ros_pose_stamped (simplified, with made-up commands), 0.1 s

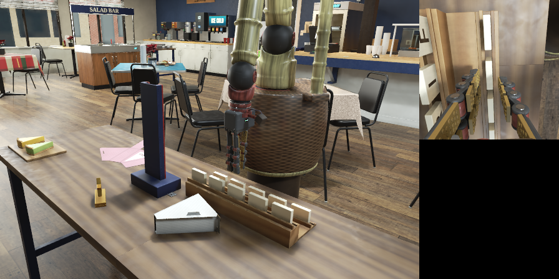R 339 312 108, 0 0 -100, -90 -43 0, 27. Base. Camera 760 1163 511, -34 -88 -32, -94 35 1
pose: {position: {x: 0.3391, y: 0.3118, z: 0.1076}, orientation: {x: 0.845, y: -0.535, z: 0.001, w: 0.002}}
gripper: {position: 0.0267}
base: {forward: 0.0000, left: 0.0000, turn_left: 0.000}

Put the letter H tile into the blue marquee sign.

pose: {position: {x: 0.3383, y: 0.3128, z: 0.0946}, orientation: {x: 0.845, y: -0.535, z: 0.001, w: 0.002}}
base: {forward: 0.0001, left: -0.0001, turn_left: 0.000}
